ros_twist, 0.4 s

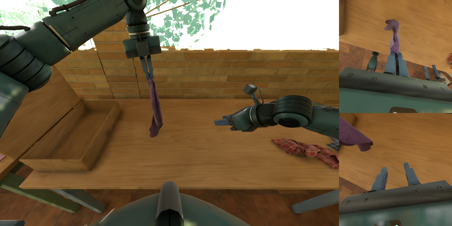R 447 -212 273, 60 37 -71, 53 -85 1, 42. L 533 76 426, 1 -11 -99, 16 -98 11, 5. Base. Head 0 40. Camera 114 0 591, 77 0 -64, 0 -100 0

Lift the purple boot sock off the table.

right_twist: {linear: {x: 0.000, y: 0.000, z: 0.000}, angular: {x: 0.00, y: 0.00, z: 0.00}}
right_gripper: {position: 0.042}
left_twist: {linear: {x: -0.017, y: 0.044, z: 0.006}, angular: {x: 0.19, y: -0.06, z: -0.61}}
left_gripper: {position: 0.004}
cmd_vel: {linear: {x: 0.000, y: 0.000}, angular: {z: 0.000}}
head: {pan: 0.00, tilt: 0.00}
